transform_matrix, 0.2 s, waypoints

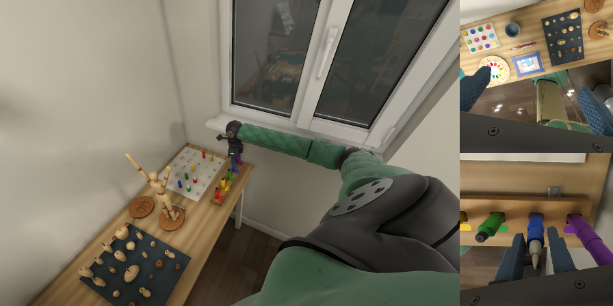R 697 -505 896, 0 0 -100, 67 -74 0, 28. L 563 308 1551, 0 0 -100, 0 -100 0, 110. Base. Head -37 43. Camera 128 -50 1652, 58 -43 -69, -60 -80 0
right matrix: 0.740 0.673 0.000 0.697 0.673 -0.740 0.002 -0.505 0.001 -0.001 -1.000 0.896; gripper: 0.028
left matrix: 1.000 0.000 -0.002 0.563 0.000 -1.000 0.001 0.308 -0.002 -0.001 -1.000 1.551; gripper: 0.110
base: 0.000 0.000 0.000
head: -0.640 0.759

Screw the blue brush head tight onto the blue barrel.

right matrix: 0.618 0.786 -0.002 0.697 0.786 -0.618 0.002 -0.505 0.001 -0.003 -1.000 0.895
left matrix: 1.000 0.001 -0.001 0.563 0.001 -1.000 0.000 0.308 -0.001 0.000 -1.000 1.551
base: 0.000 0.000 -0.001
head: -0.634 0.756
